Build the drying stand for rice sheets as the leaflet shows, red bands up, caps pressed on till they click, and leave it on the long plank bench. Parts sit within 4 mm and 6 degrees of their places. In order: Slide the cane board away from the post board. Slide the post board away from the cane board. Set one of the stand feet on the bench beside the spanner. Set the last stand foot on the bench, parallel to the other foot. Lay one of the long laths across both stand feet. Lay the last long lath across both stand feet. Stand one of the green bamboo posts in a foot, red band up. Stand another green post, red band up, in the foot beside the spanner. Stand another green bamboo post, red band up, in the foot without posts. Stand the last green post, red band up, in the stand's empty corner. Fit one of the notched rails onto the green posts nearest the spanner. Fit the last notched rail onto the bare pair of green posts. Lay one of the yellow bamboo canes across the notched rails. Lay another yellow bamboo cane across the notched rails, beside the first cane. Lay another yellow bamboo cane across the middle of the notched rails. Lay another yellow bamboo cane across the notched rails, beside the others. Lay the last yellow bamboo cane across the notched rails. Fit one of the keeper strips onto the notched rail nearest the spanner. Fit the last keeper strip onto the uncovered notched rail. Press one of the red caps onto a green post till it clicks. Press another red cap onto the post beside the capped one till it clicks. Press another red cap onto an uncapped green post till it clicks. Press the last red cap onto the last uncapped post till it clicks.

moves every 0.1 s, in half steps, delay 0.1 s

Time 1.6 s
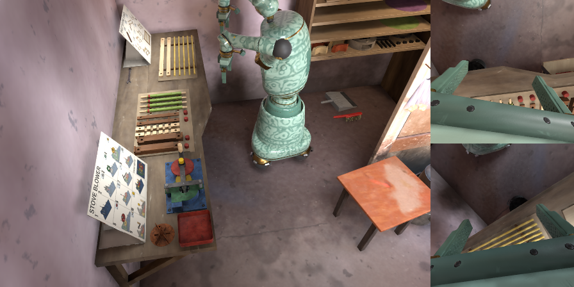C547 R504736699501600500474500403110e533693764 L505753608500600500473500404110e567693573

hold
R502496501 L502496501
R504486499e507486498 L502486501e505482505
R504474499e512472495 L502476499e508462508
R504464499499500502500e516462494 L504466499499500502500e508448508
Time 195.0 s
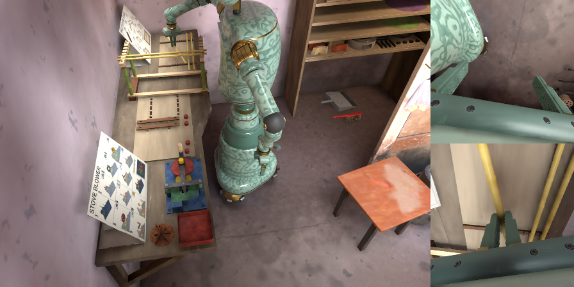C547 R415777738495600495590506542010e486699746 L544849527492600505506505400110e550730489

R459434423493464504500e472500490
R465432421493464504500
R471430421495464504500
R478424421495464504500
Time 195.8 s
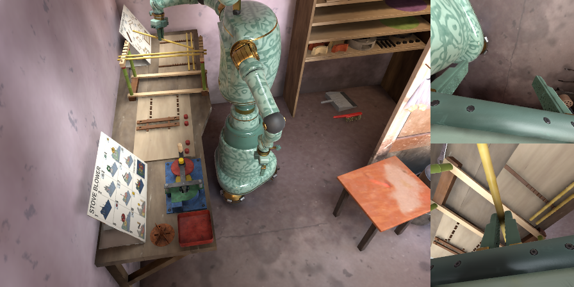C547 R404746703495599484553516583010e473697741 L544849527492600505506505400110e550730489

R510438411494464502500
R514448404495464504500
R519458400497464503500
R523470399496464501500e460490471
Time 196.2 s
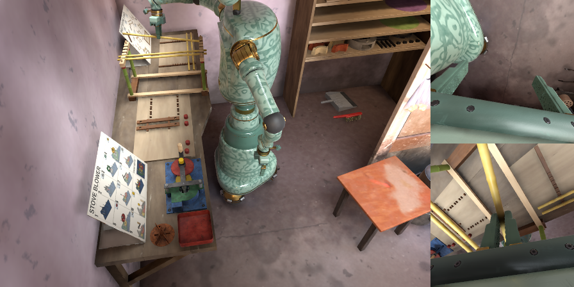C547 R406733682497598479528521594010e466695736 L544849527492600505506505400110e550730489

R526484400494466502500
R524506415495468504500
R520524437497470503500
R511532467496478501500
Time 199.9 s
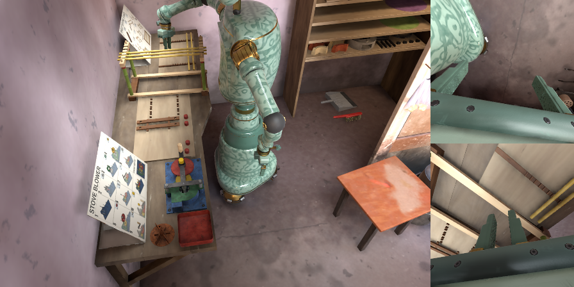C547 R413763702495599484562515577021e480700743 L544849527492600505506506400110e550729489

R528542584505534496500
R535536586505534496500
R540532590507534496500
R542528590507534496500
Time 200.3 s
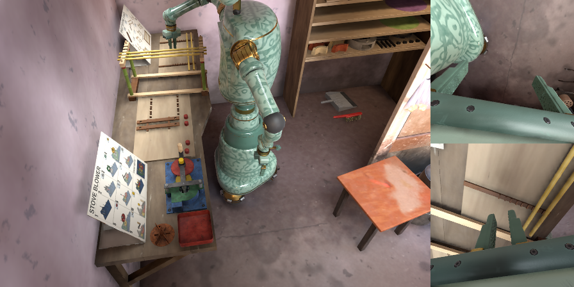C547 R419773721495599490581510558021e488697746 L544849527492600505506505400110e550729489

R544524589507534496500
R546522588507534496500
R545522585507534496500
R541522579505534494500
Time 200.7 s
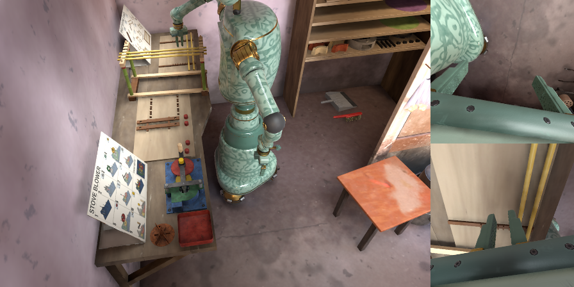C547 R429779741497600496594504535021e495692749 L544849527492600505506505400110e550729489

R537522572505530496500
R527518554505524496500
R517512536503516497500
R508506519502508499500
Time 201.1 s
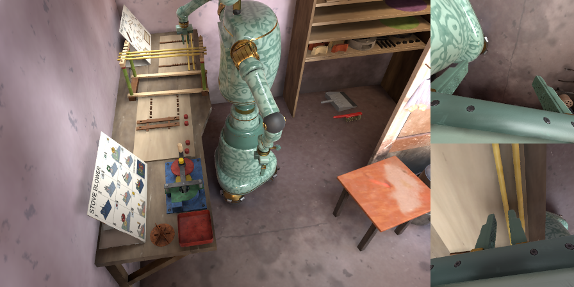C547 R437784756500600500599500513021e498691749 L544849527492600505506505400110e550729489

hold
hold
hold
R499522498500500500505
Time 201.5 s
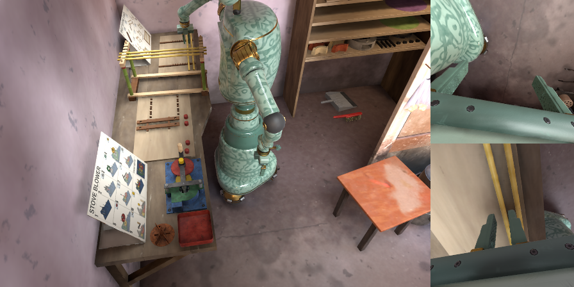C547 R438785759500600501600500509021e498691749 L544849527492600505506506400110e550729489

R499546498498498501500
R499552498
R499546498
R502542499
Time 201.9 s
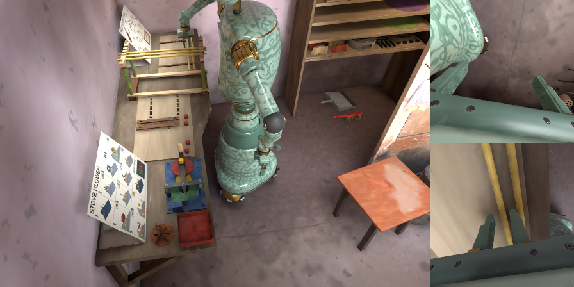C547 R437794758500600499599500510026e495695748 L544849527492600505506505400110e550729489

R500534500
R500520500
hold
hold
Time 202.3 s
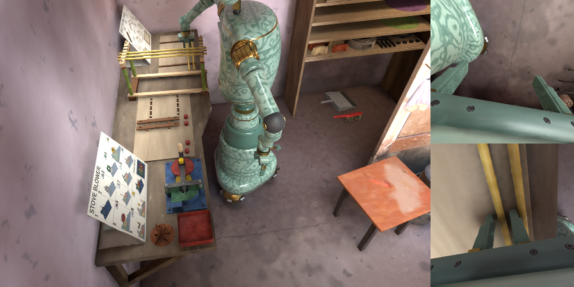C547 R438801758500600500599500510026e492699748 L544849527492600505506505400110e550729489

hold
R500498500500500500474
hold
hold
hold
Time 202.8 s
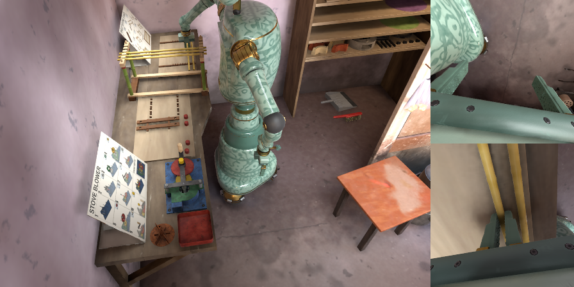C547 R438800758500600500599500510010e492699748 L544849527492600505506505400110e550729489

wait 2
R500478500
R497456497500504500500
R484452482499516498500
R469458461498526494500
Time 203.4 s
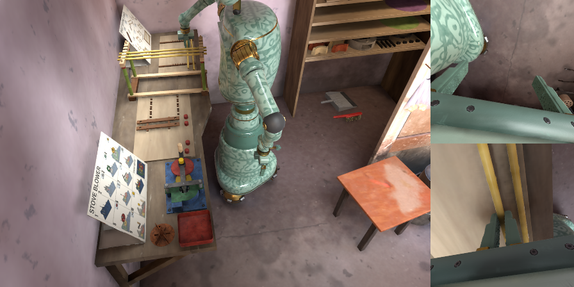C547 R437794757500600500600500507010e494696748 L544849527492600505506505400110e550729489

R456456445498530492500
R448450434496532493500
R449446428496534493500
R453444429495534491500
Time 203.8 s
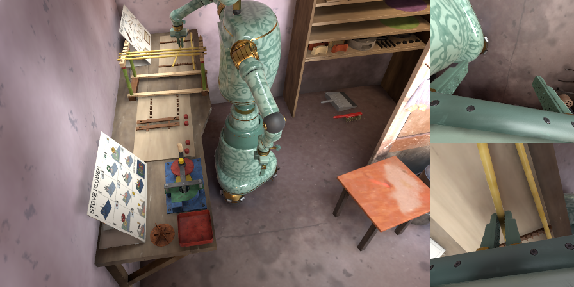C547 R427784745504600498598495483010e491697747 L544849527492600505506505400110e550729489

R459442429494532494500e465504490
R461440428494534495500e465496490
R468436428494536495500e472500490
R475434432496534495500e476500491
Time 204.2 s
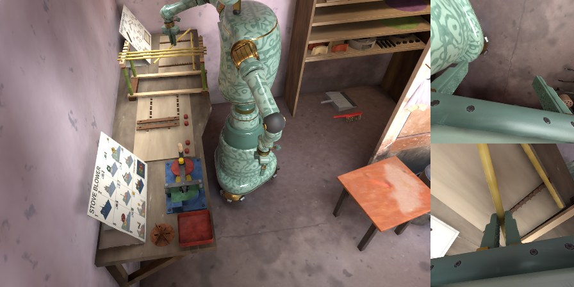C547 R417770729508599493590490458010e484698745 L544849527492600505506505400110e550730489

R484430434497534497500e481492493
R491424436498536499500e486486496
R499422435498536499500
R503422436498534499500
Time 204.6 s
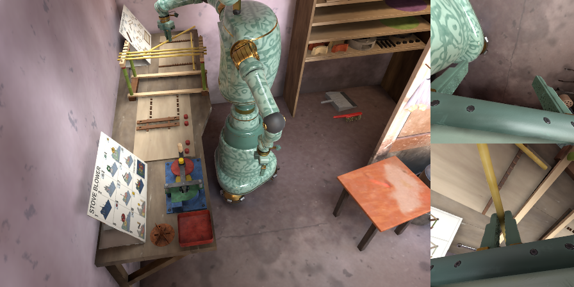C547 R414754714506599489576488436010e480696744 L544849527492600505506506400110e550729489

R504424432500534500500
R502430426502536499500
R500440418504536501500
R497446415506534500500
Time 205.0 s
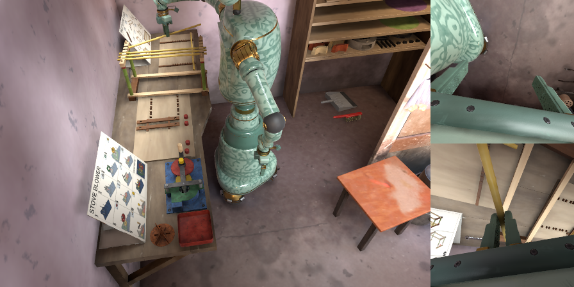C547 R415738699503599490555490417010e476693742 L544849527492600505506505400110e550729489

R494456414506534500500
R494468412508534500500
R493482416508534500500
R494496425506534500500
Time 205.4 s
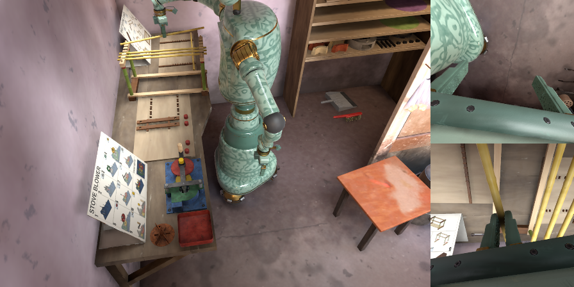C547 R413729679501600496532496405010e463690735 L544849527492600505506505400110e550729489

R496514445504532499500
R497526463504528499500
R499530482502520499500
R500528494500510500500
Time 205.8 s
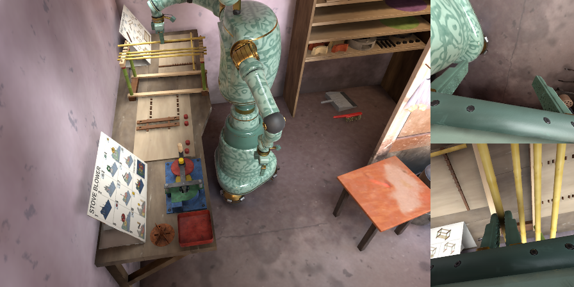C547 R412733668501600500510500400010e454688727 L544849527492600505506506400110e550730489

R500518500
hold
hold
hold
R504504501
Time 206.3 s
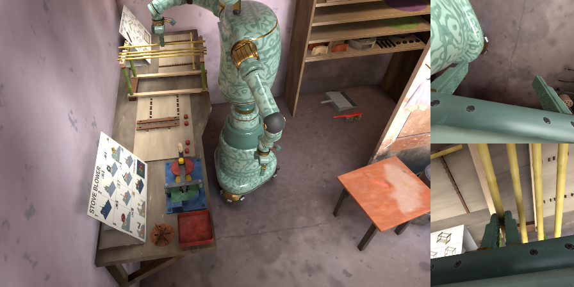C547 R412736668501600500507500400010e454689726 L544849527492600505506506400110e550729489

R507510502
R504514501
R502516499
R500516500
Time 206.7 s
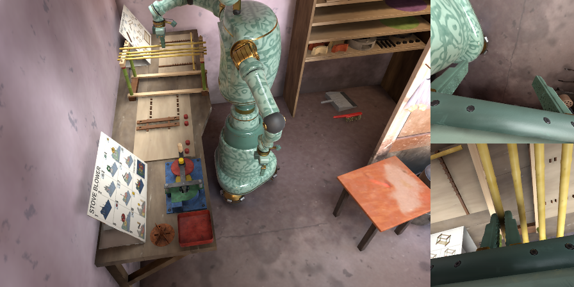C547 R413739668501600500507500400010e454690727 L544849527492600505506505400110e550729489

R500516500
hold
R502502499
hold
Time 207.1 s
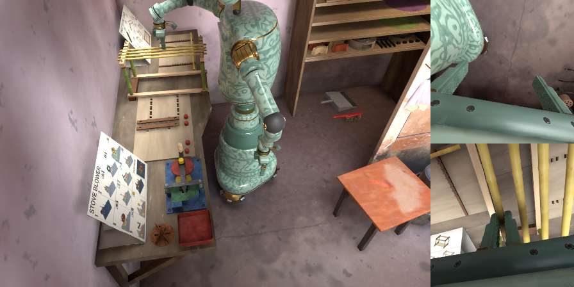C547 R413742668501600500507500400010e454692727 L544849527492600505506506400110e550729489

hold
R501500502500500500511
hold
hold
hold
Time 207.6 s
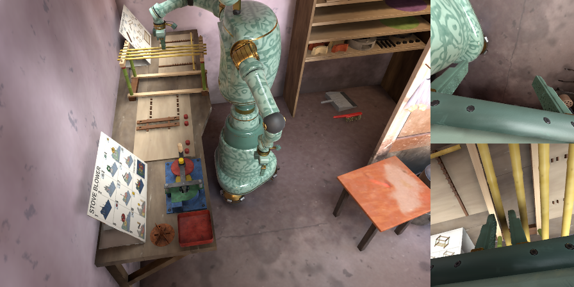C547 R413742668501600500507500400021e455692727 L544849527492600505506505400110e550729489

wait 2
R500476500
R499454502500496500500
R495456512500484500500
R492474528500470500500
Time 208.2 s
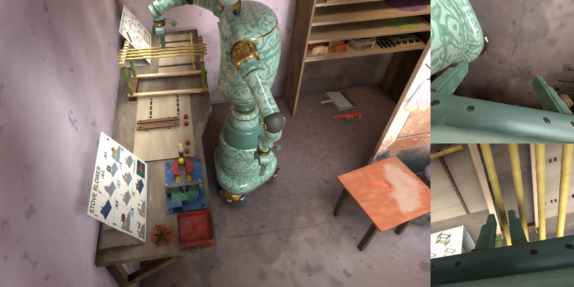C547 R413737668501600500508500400021e454690727 L544849527492600505506506400110e550729489

R485500546498464501500
R480524563498464501500
R478544572498464499500
R478558578498464499500
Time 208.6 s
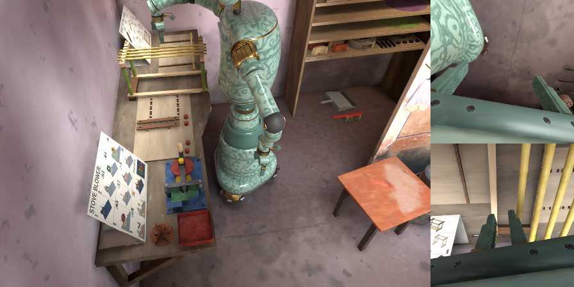C547 R410736678501600499533499406021e458691731 L544849527492600505506506400110e550729489

R483564581500466500500
R487566581500466500500
R491568580498466501500
R497570580498466501500
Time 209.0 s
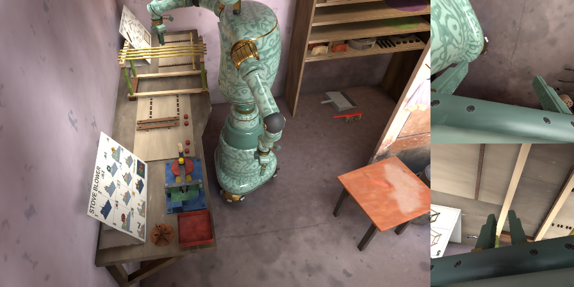C547 R406750696503600498557496418021e465698736 L544849527492600505506506400110e550729489

R506566580501464502500
R514562579501462502500
R527558580501464502500
R537552581501464502500
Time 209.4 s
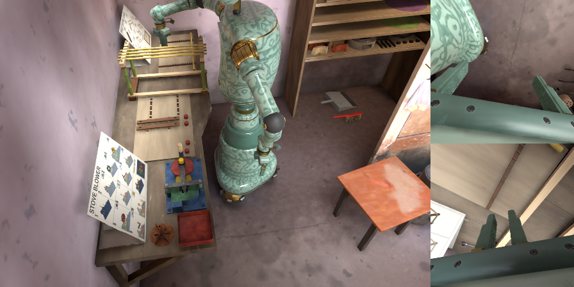C547 R407765713504600497577495437021e473702740 L544849527492600505506506400110e550729489

R548544581501464502500
R556538579503464503500
R565534574503462503500
R570528572501462504500
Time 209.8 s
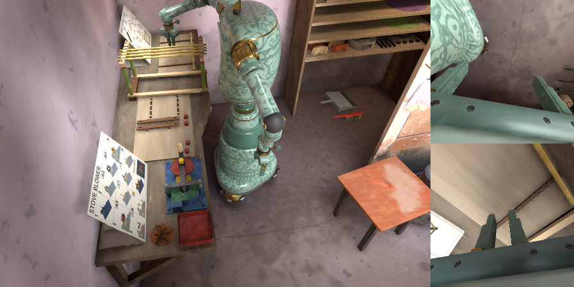C547 R417776731503600499592497460021e484700745 L544849527492600505506505400110e550729489

R574522571501464504500
R576520569501464502500
R573520568501464502500
R568520565501468502500
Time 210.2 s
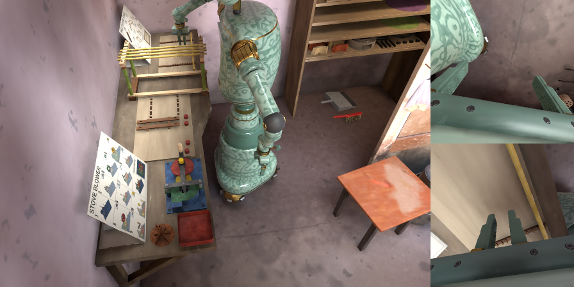C547 R433781747501600500599499488021e497691749 L544849527492600505506505400110e550729489

R554516553500474500500
R534512536500480500500
R516506518
R506502506
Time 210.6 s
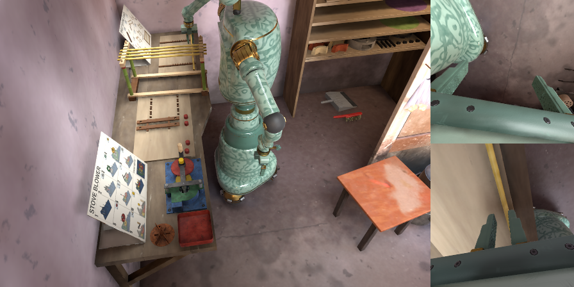C547 R445785759500600500600500509021e502686749 L544849527492600505506505400110e550729489

hold
hold
R499522498500500500510
R499544498
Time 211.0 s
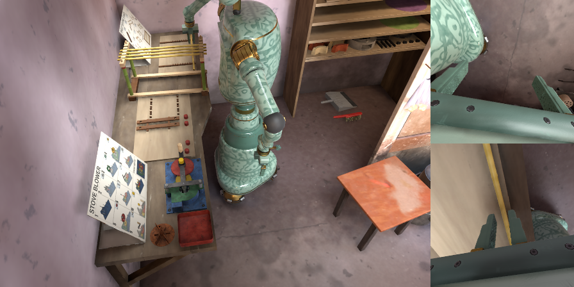C547 R446786760500600500600500509021e502686749 L544849527492600505506506400110e550729489

R500550500
R498546501
R500540500
R500532500
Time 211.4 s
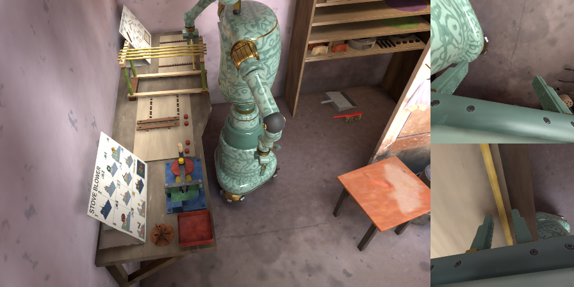C547 R446796760500600500600500509031e498692749 L544849527492600505506505400110e550729489

R499518498
hold
hold
hold
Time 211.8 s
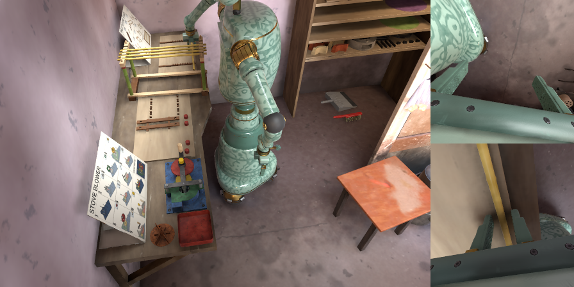C547 R446801759500600500600500509031e496695749 L544849527492600505506505400110e550729489

R501498502500500500469
hold
R500500500
hold
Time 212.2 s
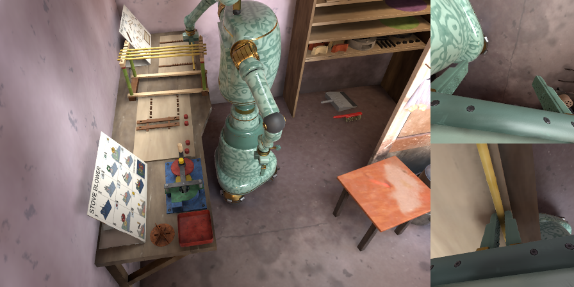C547 R446800760500600500600500509010e496694749 L544849527492600505506505400110e550729489

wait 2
R500478500500498500500
R497458497500496500500
R481458485498484499500
R462470472498472499500
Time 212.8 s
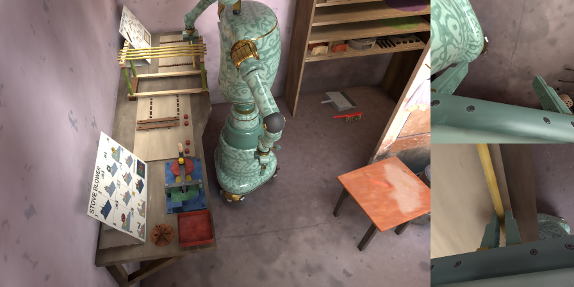C547 R445796759500600500599500511010e498692749 L544849527492600505506505400110e550729489

R440476456496466499500
R428476443496464499500
R426474435496464499500
R428474430496464499500
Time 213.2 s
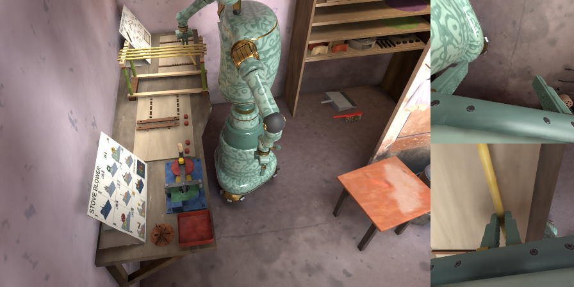C547 R433790750501600497594500535010e494695748 L544849527492600505506505400110e550729489

R435474430498466499500
R445474435498468499500e453518483
R459478450498476499500
R473484466500484500500
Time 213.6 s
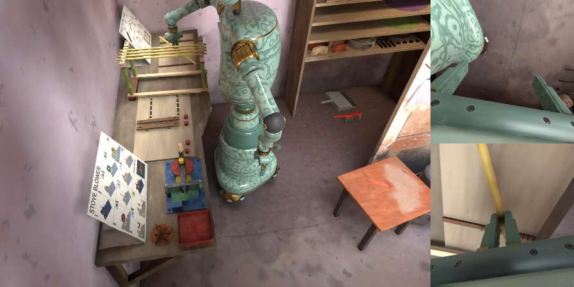C547 R419784735503600495581500559010e484701745 L544849527492600505506505400110e550730489

R488492483500492500500
hold
hold
hold
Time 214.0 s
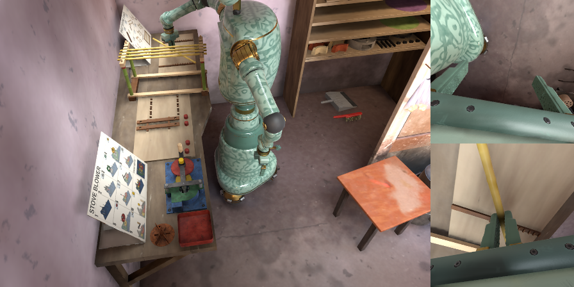C547 R415782730504600495576500565010e480702743 L544849527492600505506505400110e550729489

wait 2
R500492500e502498499 L500494500e509492503
R500480500e504490499 L498482501e521480506
R502468499e504478499 L501470502e525468507
R502458499e506472498 L500460500e525460505
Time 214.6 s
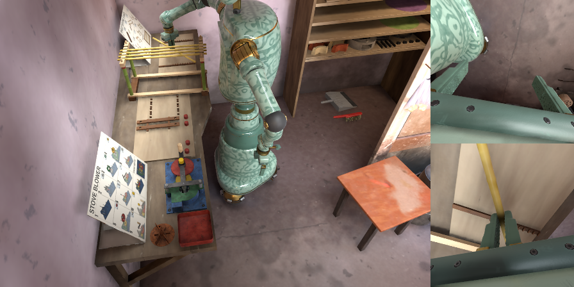C547 R415780730504600495576500565010e481701743 L544847527492600505506505400110e552727489

R500452500500498500500e506470498 L500452500e524454503
R500456500e506470498 L502456499e518458505
R500458500e503468497 L500460500e516458505
R500458500e503466497 L500460500e516460505
